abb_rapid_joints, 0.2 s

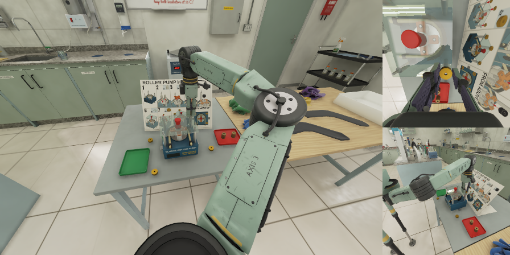R joints 54 115 -86 80 -66 97 119, 775 -105 959, 0 0 -100, 100 -1 0, 26. Torso joints 572. Base. Camera 240 -15 1311, 75 -13 -65, -18 -98 0
MoveAbsJ [54.1,114.7,-86.4,79.7,-66.2,97.3,118.7], vmax, fine, tool0;
g_MoveTo 26.5;
Set_torso [572.2];
Set_base [0.0,0.0,0.0];

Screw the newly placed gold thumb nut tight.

MoveAbsJ [54.0,115.4,-87.4,79.4,-65.1,97.1,126.3], vmax, fine, tool0;
g_MoveTo 40.3;
Set_base [-0.1,-0.1,0.0];
